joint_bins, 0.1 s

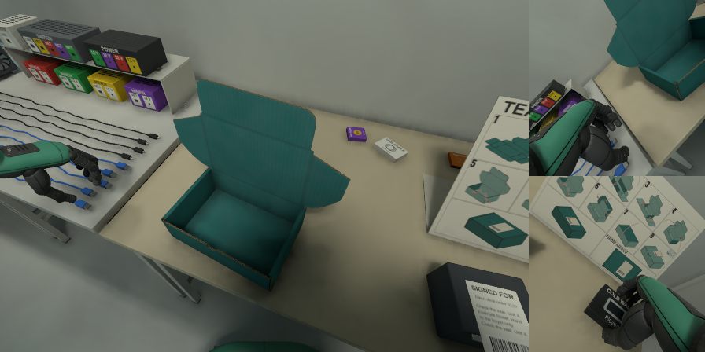R joints 74 138 -108 106 139 -21 -53, 162 -641 838, 3 1 -100, 95 -31 2, 53, tips 16 13 124, 21 82 126, 4 81 126, -12 79 122, -27 78 109. L joints 39 106 -49 119 116 -30 -33, 426 364 902, 7 -4 -100, -82 57 -8, 35, tips 15 -22 124, 21 -72 125, 4 -72 125, -13 -73 121, -28 -74 109. Torso joints 232. Base. Head 0 42. Camera 142 0 1278, 64 0 -77, 0 -100 0

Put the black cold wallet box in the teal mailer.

129 131 132 136 124 121 124 102 128 128 128 128 128 128 128 128 128 128 128 128 128 128 128 128 128 128 128 128 128 128 93 128 128 128 128 128 128 128 128 128 128 128 128 128 128 128 128 128 128 128 128 128
